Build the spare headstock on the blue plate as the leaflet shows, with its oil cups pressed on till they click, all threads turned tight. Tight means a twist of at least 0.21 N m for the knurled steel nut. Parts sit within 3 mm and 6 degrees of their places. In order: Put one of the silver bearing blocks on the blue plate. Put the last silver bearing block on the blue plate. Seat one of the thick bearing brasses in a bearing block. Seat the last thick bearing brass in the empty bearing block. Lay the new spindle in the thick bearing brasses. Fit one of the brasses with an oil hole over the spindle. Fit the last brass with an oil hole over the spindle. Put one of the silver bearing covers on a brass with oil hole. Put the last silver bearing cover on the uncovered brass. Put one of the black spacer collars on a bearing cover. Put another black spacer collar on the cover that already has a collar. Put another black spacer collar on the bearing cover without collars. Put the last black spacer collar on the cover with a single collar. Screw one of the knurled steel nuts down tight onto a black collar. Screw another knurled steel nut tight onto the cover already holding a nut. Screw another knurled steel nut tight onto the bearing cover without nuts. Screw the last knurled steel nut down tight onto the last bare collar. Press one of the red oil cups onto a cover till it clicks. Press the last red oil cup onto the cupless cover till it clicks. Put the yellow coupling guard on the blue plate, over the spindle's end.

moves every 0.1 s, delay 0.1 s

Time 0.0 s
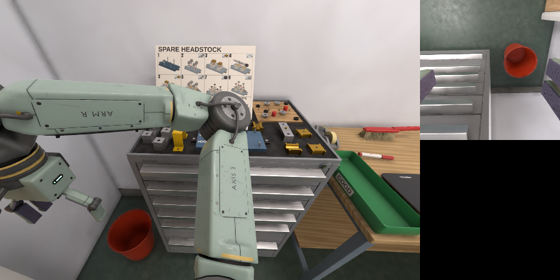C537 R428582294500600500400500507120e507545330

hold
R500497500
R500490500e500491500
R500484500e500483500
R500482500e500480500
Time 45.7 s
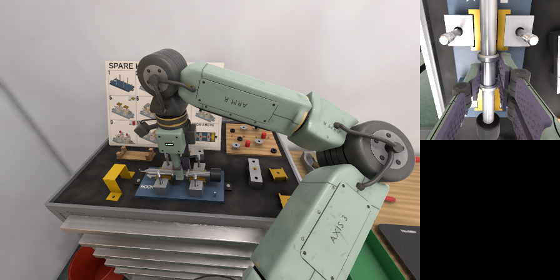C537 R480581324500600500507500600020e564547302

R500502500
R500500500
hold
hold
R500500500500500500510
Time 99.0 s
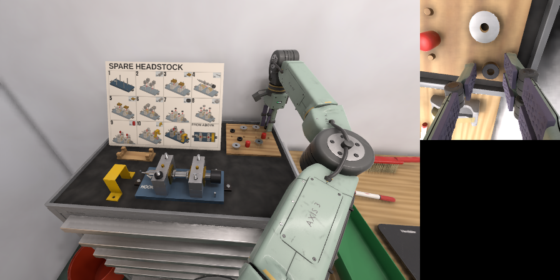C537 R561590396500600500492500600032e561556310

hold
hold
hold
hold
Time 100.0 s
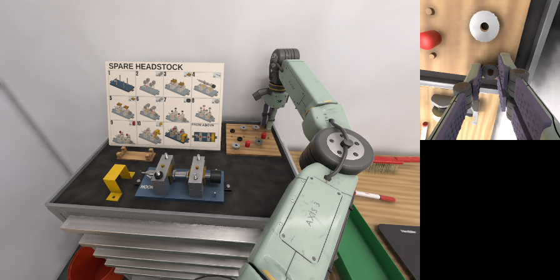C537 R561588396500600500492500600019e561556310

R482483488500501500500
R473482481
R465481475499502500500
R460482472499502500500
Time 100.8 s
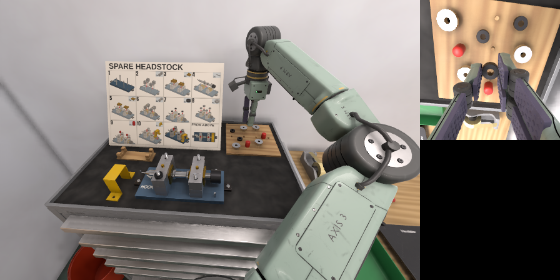C537 R534573378501600501496499600019e566548301

R457482471499502501500
R458485471499502501500
R456488470499502501500
R455492469499502501500
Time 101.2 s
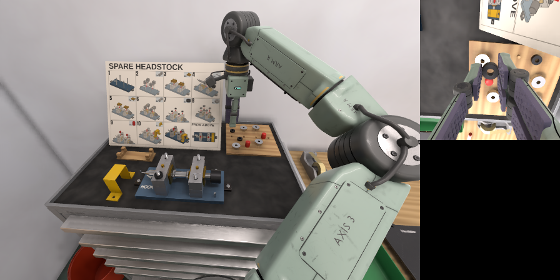C537 R516566365501600500499500600019e565543298

R456495469499502501500
R455497469500502501500
R454497469500502501500
R455497470499502501500
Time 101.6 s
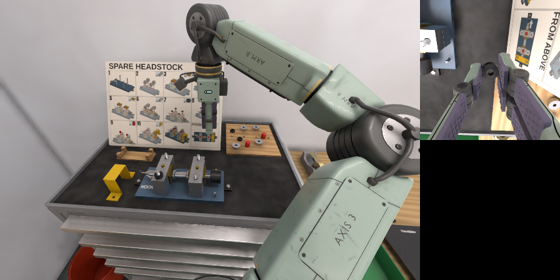C537 R497564352500600501502499600019e562538298

R455497470499502501500
R457497470499502501500e483493511
R459498471e482499517
R467502478500501501500e485500514
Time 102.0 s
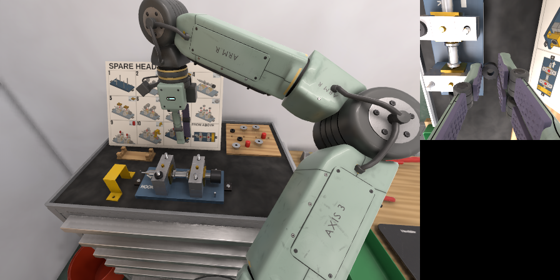C537 R478563339500600500506500600019e556533301

R477505485500501500500
R487507491
R494506497
R499504500499501501500
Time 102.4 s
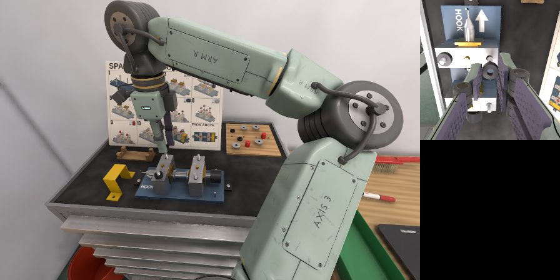C537 R470565333501600500506500600019e551532305

hold
hold
hold
R499504500e501505504
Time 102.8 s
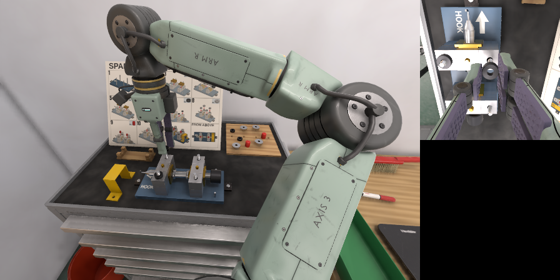C537 R470566333500600500507500600019e551533305

R499508500e501511508
R500510500e501514509
R500509500e502513508
R500508500e502509505
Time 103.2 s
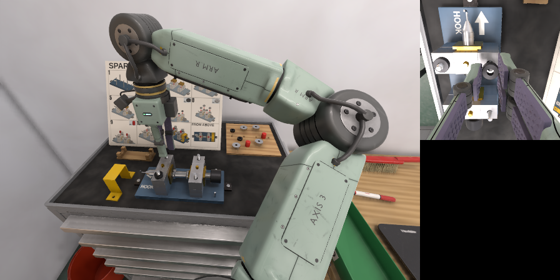C537 R470569333500600500507500600019e551536307

R500508500
R500508500
R500506500
R500503500
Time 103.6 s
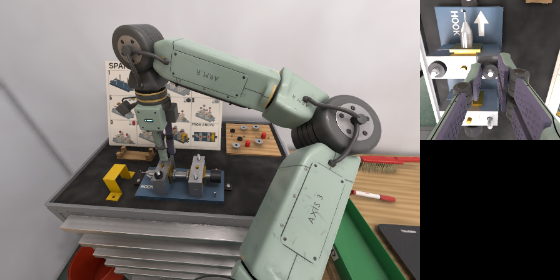C537 R470572333500600500507500600019e552539309

hold
hold
R500500500500500500510
R500500500500500500509
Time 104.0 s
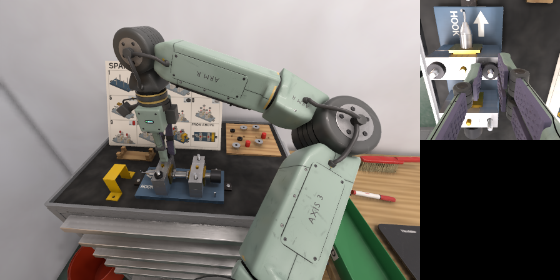C537 R470573333500600500507500600019e552539309

hold
hold
R500499500
R500493500
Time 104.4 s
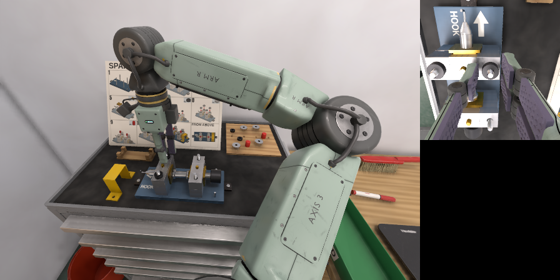C537 R470573333500600500507500600028e552539309

R500487500
R501481500500499500500
R504480502500498500497
R511487507501495500500
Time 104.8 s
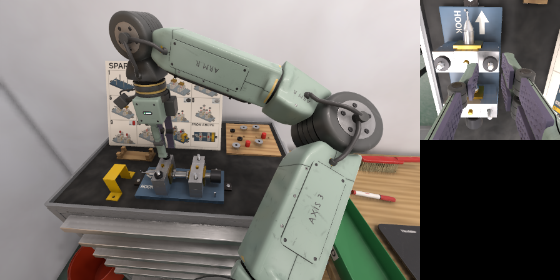C537 R470567333500600500506500600028e551537308

R519496513500491500500
R530502521500486500500
R539504526500481500500e518516495
R545506529500478499500e521510487
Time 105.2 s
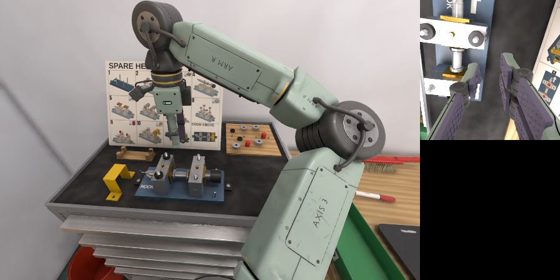C537 R480565340499600500490500599025e554541308

R546506530500478499500e519503483
R547506531500478500500e517500482
R546505531501478500500e514501485
R545505530501478499500e510500488
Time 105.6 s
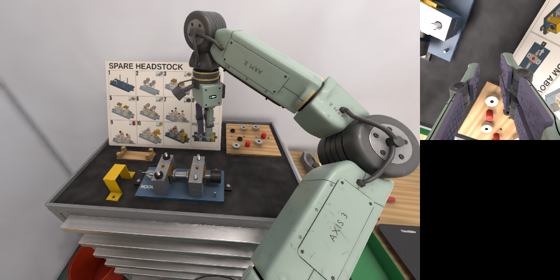C537 R500568353499600499458500591025e563544302

R543505529501479499500e507500491
R537505527501482500500e504503497
R531507525501484500500e502506502
R528514526500485499500e501502500
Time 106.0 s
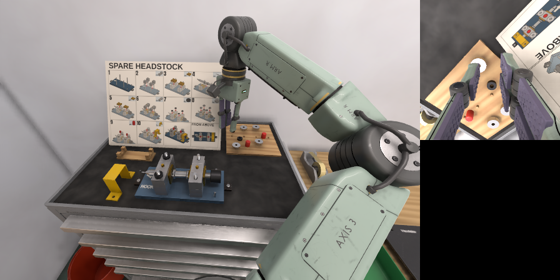C537 R517569365499600500434500575025e566545298

R528521527501485499500e501504502
R522523521501488499500e503510503
R515522515501491500500
R507515508501495500500
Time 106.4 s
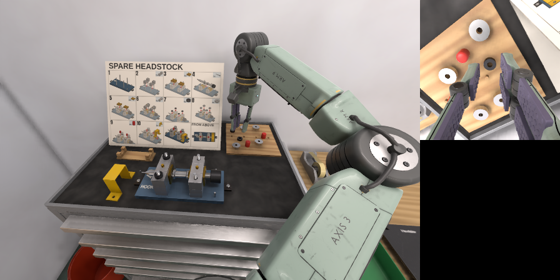C537 R528578374500600499420500561025e567548299

R503510503
hold
hold
hold
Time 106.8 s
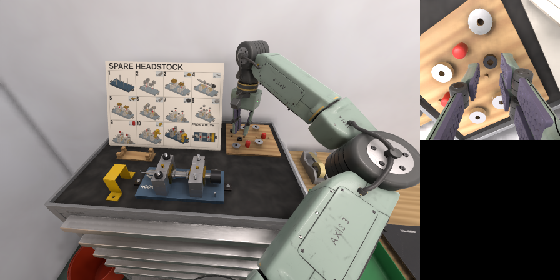C537 R529582376500600500419500558025e568551300

R500505500
R500511501
R500516501
R499517500
R500513500
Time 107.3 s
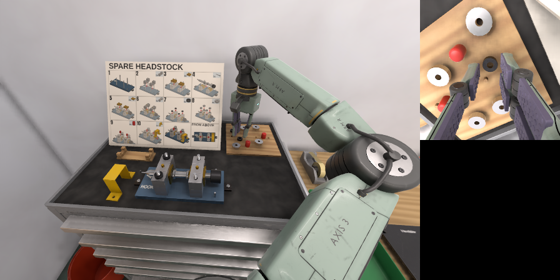C537 R529586376500600500419500558025e569553300

R500509500
hold
hold
R500500500500500500485
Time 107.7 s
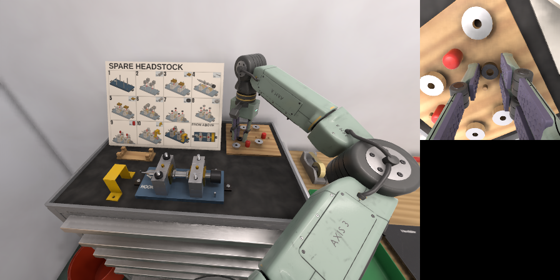C537 R529590376500600500419500558025e570555300

hold
R500500500
hold
hold
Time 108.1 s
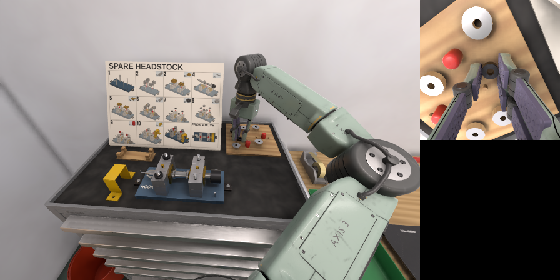C537 R529590376500600500419500558019e570555300

hold
hold
hold
R500494500
R499487499
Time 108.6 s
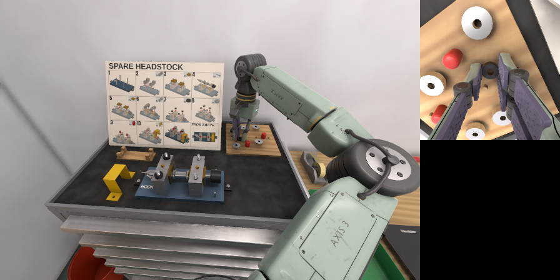C537 R529590376500600500419500558019e570555300

R496482494500498500500
R493481488500496499500
R486482478500494499500
R480483467499492500500
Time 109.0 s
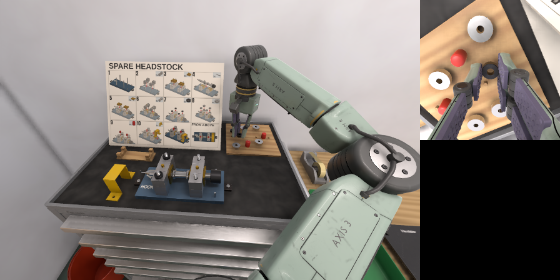C537 R527583374500600500417500556019e569552299

R476484460499490501500
R474484457499489501500
R472484455499488500500
R472484456499488500500
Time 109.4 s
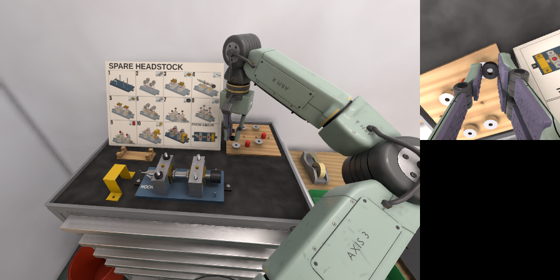C537 R518576358500600501410500544019e572548293

R472484455499488500500
R473484455499489501500e499489492
R474485458499489501500
R476487461498490501500
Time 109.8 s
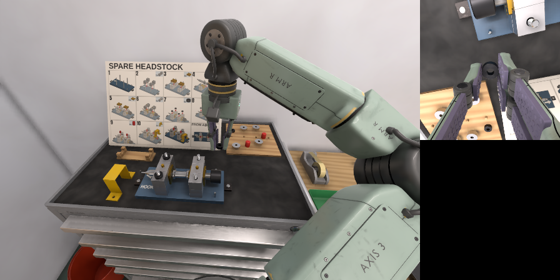C537 R506569339501600501404500528019e572544289

R475489461498490500500
R476491462499490500500
R480495467499492500500e496492499
R485500475499494501500e498495499
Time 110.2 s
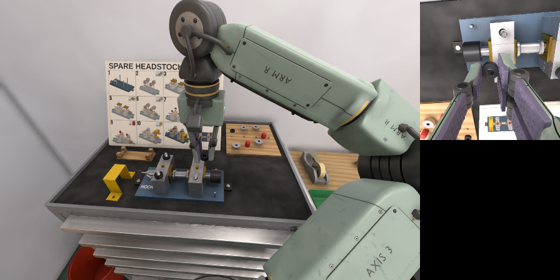C537 R496565322501600501401501513019e571541289

R491504486499496501500
R496506495
hold
R500501500
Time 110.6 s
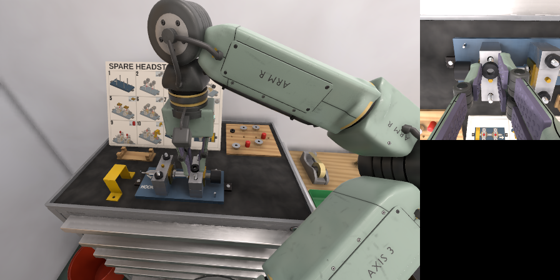C537 R491566315500600500400500507019e570540288

hold
hold
R499504499
R499508499
R500510500
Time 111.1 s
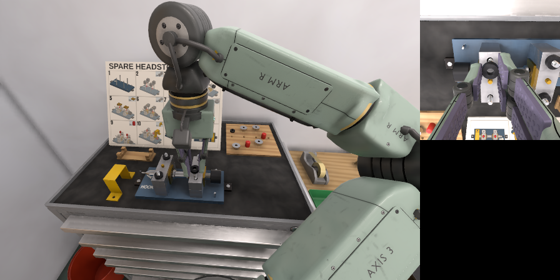C537 R491567315500600500400500507019e570540289

R500509500
R500508500
R500509500
R500508500
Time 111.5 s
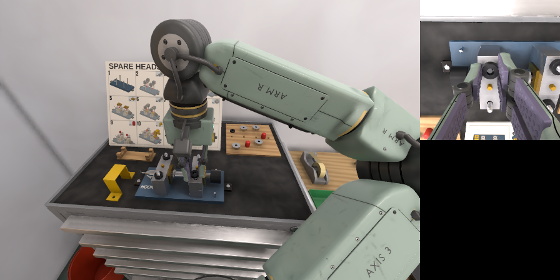C537 R491571315500600500400500507019e571542289

R500506500
hold
R500501500
hold
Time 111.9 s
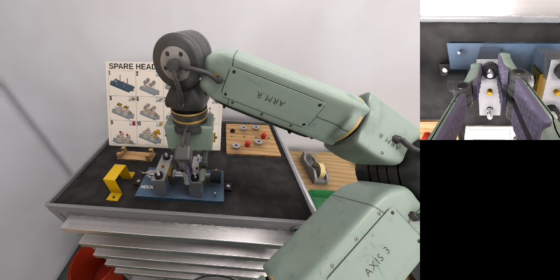C537 R491573315500600500400500507019e572544289

hold
R500500500500500500510
R500500500500500500509
hold
hold
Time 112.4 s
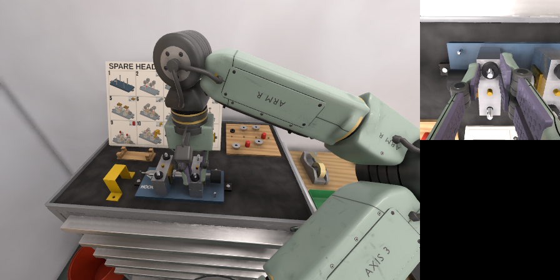C537 R491573315500600500400500507027e572544289

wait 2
R500497500
R500490500
R501485502
R502483504e497492497
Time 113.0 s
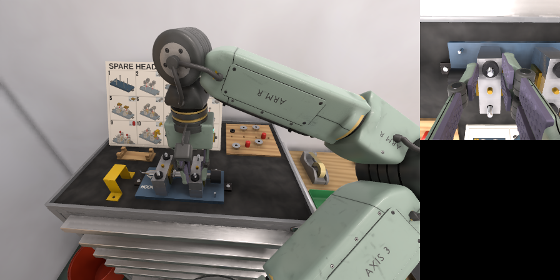C537 R491572315500600500400500507028e571543289

R506487511500501500500
R512494521500503501500
R518499531500504501500
R521501538501504501500
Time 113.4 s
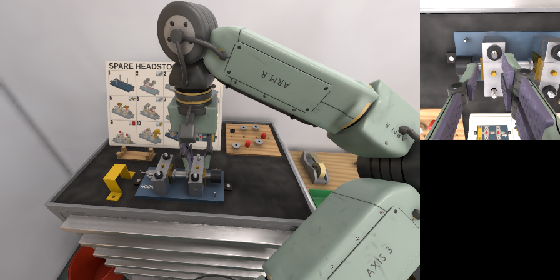C537 R494566320499600500400499509028e571541289

R521501539501504501500e503507502
R520503535501504501500e502497494
R520504536501504501500e501493492
R524506542502505502500
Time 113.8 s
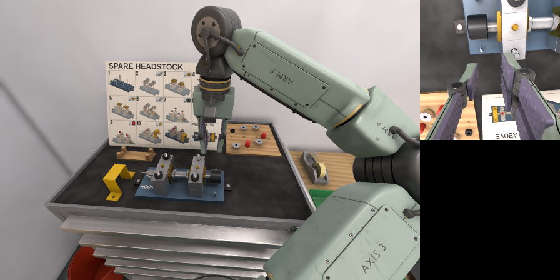C537 R503567335497600500401497515028e572544289

R526507547502506502500
R528509550501506502500
R525509547501505501500
R522510543501505501500
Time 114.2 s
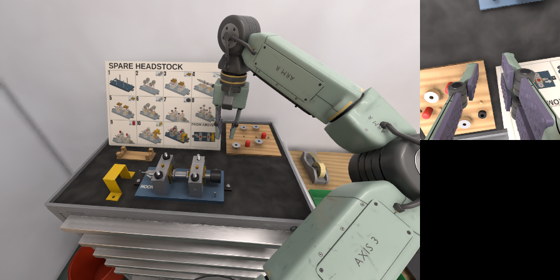C537 R513569355494600501403494523028e571546292

R519512544502505501500e492505515
R517514547502505501500
R513514548502505501500
R509513544501505501500
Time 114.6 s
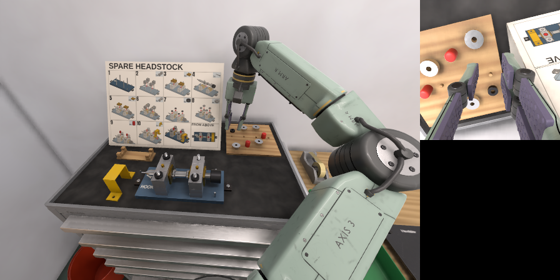C537 R522574374492600502405492530028e567549300

R504511535501504501500
R500511523
R498511512
R498509505
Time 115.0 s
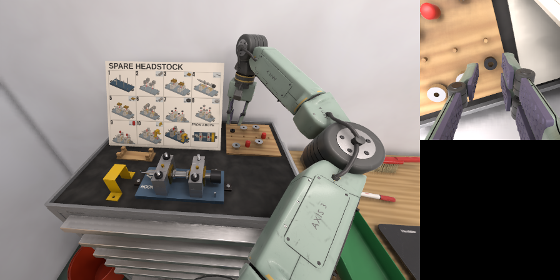C537 R524580389490599502407490535028e561552309

R499506502
hold
hold
hold
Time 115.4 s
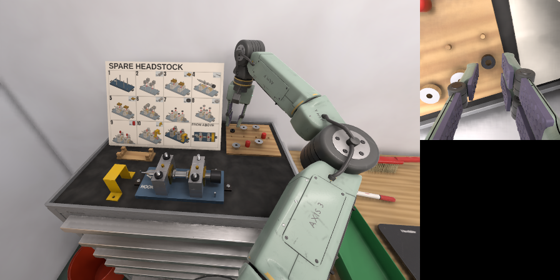C537 R524582390490599503407490535028e561553309

R500504500
R500510500
R500514500
R500515500
R500512500
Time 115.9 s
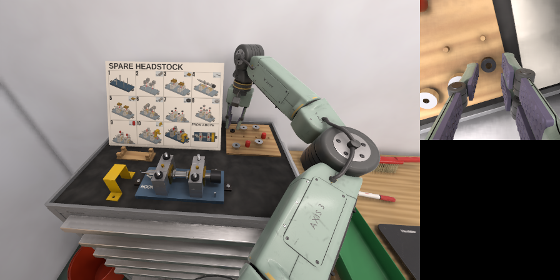C537 R524586390490599504407490534028e562555309

R500508500
hold
hold
R500500500500501500482
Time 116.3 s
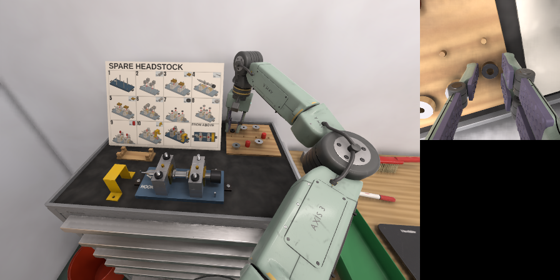C537 R524590390490599504407490535028e563557309

hold
R500500500500500500500
hold
hold
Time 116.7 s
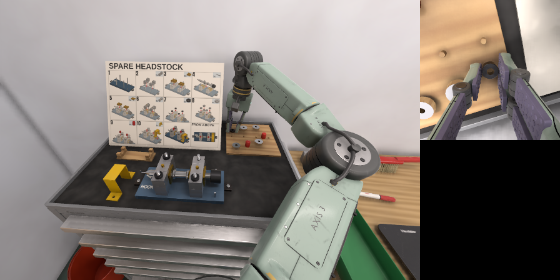C537 R524590390490599504407490535020e563557309

hold
hold
hold
R500494500
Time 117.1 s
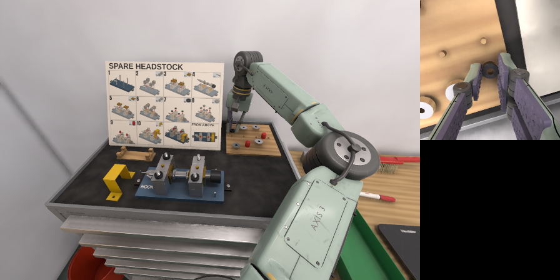C537 R524590390490599504407490535019e563557309

R500487499
R501482496
R501482492500499500500
R500483484500498500500
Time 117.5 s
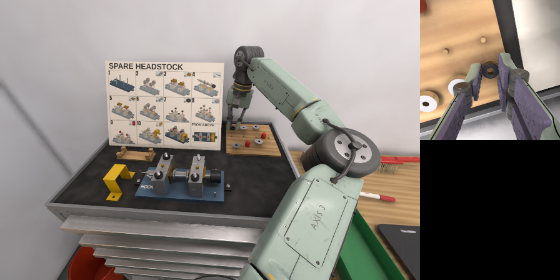C537 R524585389490599504407490535019e562555308

R496484477500497500500
R493480468500496500500
R489476461499495500500
R488474459499495500500
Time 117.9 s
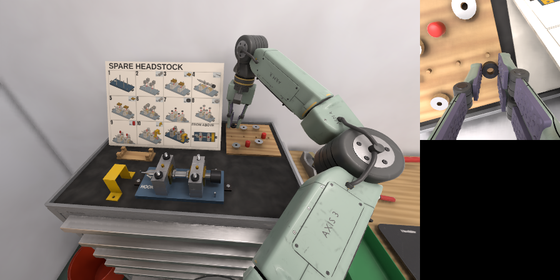C537 R522578380490599504405490531019e566551303

R487476463499495500500
R488482471499496500500
R488488477499497500500
R482492474499496501500
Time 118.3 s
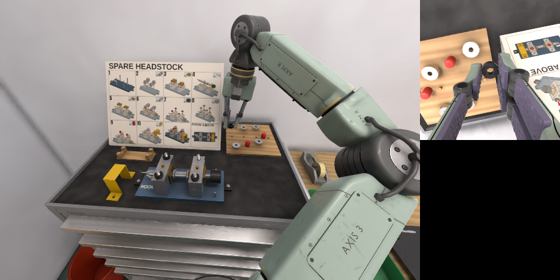C537 R517568365491600504404490525019e569547296

R476494468499495500500
R471494461499494500500e502492491
R468494458499493500500e501491491
R468494458499493501500e500492493
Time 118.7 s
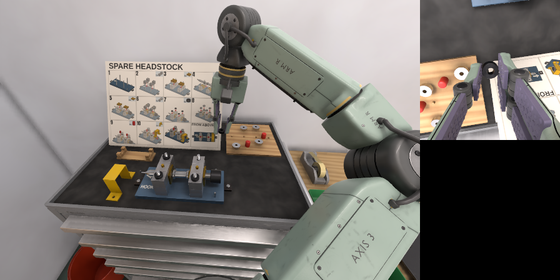C537 R508565351491600503402491518019e570544292

R470495460499494501500
R476499468499495500500
R482504477499496500500
R489506487
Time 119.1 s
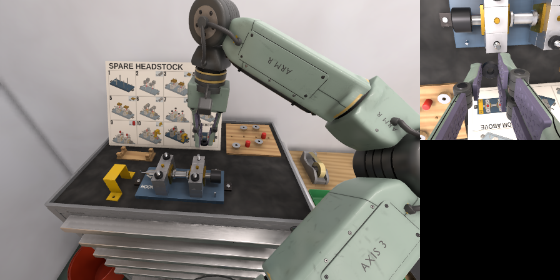C537 R496563335491600502401491509019e570541290

R496506495
R499504499
hold
hold
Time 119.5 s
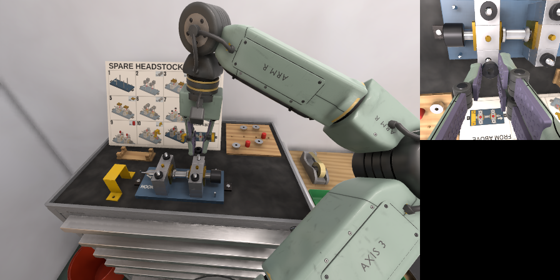C537 R493565331491600501401490507019e570542290

hold
R500504500
R500508500
R500510500
R500509500
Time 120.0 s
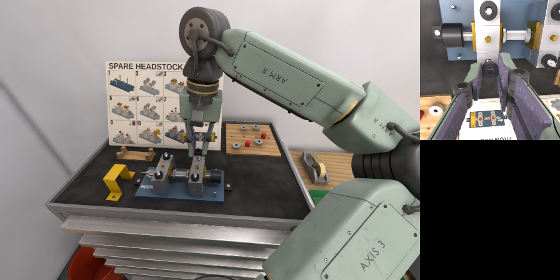C537 R493567331491600501401491507019e571543290

R500509500
R500509500
R500508500
R500506500
